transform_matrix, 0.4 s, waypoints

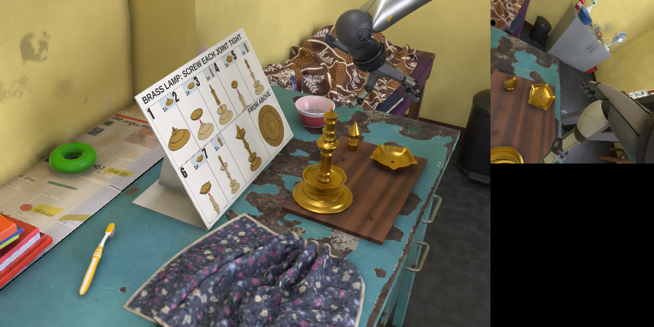R 371 -366 200, 2 0 -100, -96 -27 -2, 81, tips 13 -30 91, 18 109 91, 3 109 92, -11 110 89. Base. Camera 750 629 734, -8 -83 -55, -100 9 1
matrix: 0.270 -0.963 0.021 0.371 -0.963 -0.270 0.004 -0.366 0.001 -0.021 -1.000 0.200; gripper: 0.081; thumb: 0.013 -0.030 0.091; index: 0.018 0.109 0.091; middle: 0.003 0.109 0.092; ring: -0.011 0.110 0.089
base: 0.000 0.000 0.000

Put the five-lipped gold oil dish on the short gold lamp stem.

matrix: 0.954 -0.300 0.009 0.338 -0.300 -0.954 0.023 -0.382 0.001 -0.024 -1.000 0.142; gripper: 0.080; thumb: 0.013 -0.030 0.090; index: 0.018 0.108 0.090
